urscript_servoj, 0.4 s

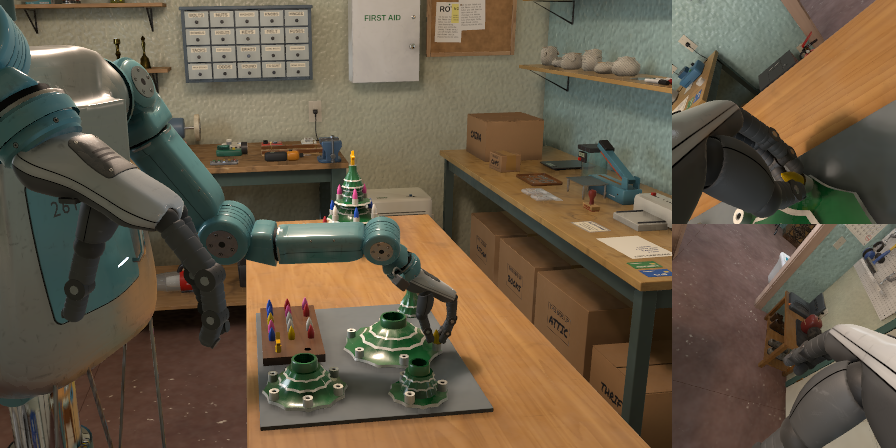R joints 48 67 -17 119 68 -96 33, 429 -371 413, 0 0 -100, 100 0 0, 96, tips 15 -12 123, 21 106 124, 4 106 125. L joints 24 16 6 68 -4 -59 29, 532 436 46, 0 0 -100, -81 -58 0, 4, tips 15 -36 124, 24 -56 126, 6 -55 125. Torso joints 510. Base. Camera 707 -797 619, -28 92 -28, 96 28 -2
servoj([0.8368, 1.1738, -0.2881, 2.0770, 1.1789, -1.6711, 0.5764]) # right
rq_move(0) # right
set_thumb([0.015, -0.012, 0.123]) # right
set_index([0.021, 0.106, 0.124]) # right
set_middle([0.004, 0.106, 0.125]) # right
servoj([0.4166, 0.2831, 0.0983, 1.1890, -0.0730, -1.0377, 0.5028]) # left
rq_move(243) # left
set_thumb([0.015, -0.036, 0.124]) # left
set_index([0.024, -0.056, 0.126]) # left
set_middle([0.006, -0.055, 0.125]) # left
set_torso([0.510])
set_base([0.000, 0.000, 0.0000])

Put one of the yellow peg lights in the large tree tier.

rq_move(234) # left
set_thumb([0.015, -0.034, 0.124]) # left
set_index([0.024, -0.057, 0.126]) # left
set_middle([0.006, -0.057, 0.125]) # left
